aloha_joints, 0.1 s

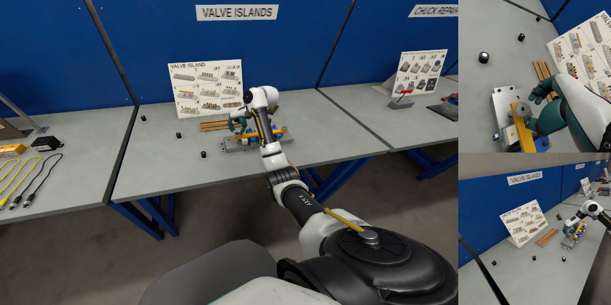R joints 44 20 86 40 -96 -28, 596 -301 95, -1 0 -100, 82 57 0, 28, tips 15 24 124, 23 67 125, 6 68 125, -10 40 66, -21 39 59. Torso joints 332. Base. Head -23 46. Camera 89 -37 571, 61 -27 -74, -39 -92 2
[0.763, 0.348, 1.509, 0.696, -1.679, -0.488, 0.30, 0.015, 0.024, 0.124, 0.023, 0.067, 0.125, 0.006, 0.068, 0.125, -0.010, 0.040, 0.066, -0.021, 0.039, 0.059, 0.332, 0.000, 0.000, 0.000, -0.402, 0.795]

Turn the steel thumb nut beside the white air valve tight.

[0.729, 0.301, 1.587, 0.650, -1.706, -0.452, 0.31, 0.015, 0.024, 0.124, 0.023, 0.069, 0.125, 0.007, 0.069, 0.125, -0.010, 0.040, 0.066, -0.021, 0.040, 0.059, 0.332, 0.000, 0.000, 0.000, -0.401, 0.795]
